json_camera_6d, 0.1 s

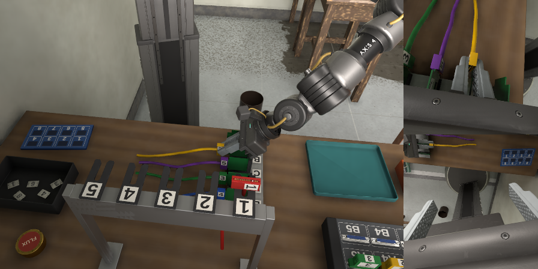R -145 -317 492, 0 67 74, -98 16 -14, 110. L 56 37 801, -70 41 58, 12 -74 67, 9. Camera 660, 0 -67 -74
{"right": {"position": [-0.145, -0.317, 0.492], "rotation": [0.211, 0.727, -0.653, -0.978, 0.157, -0.141], "gripper": 0.110}, "left": {"position": [0.056, 0.037, 0.801], "rotation": [-0.701, -0.539, -0.467, 0.121, -0.735, 0.667], "gripper": 0.009}}

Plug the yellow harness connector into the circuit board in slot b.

{"right": {"position": [-0.144, -0.317, 0.492], "rotation": [0.211, 0.727, -0.653, -0.977, 0.157, -0.141], "gripper": 0.110}, "left": {"position": [0.060, 0.037, 0.801], "rotation": [-0.701, -0.539, -0.467, 0.121, -0.736, 0.667], "gripper": 0.000}}
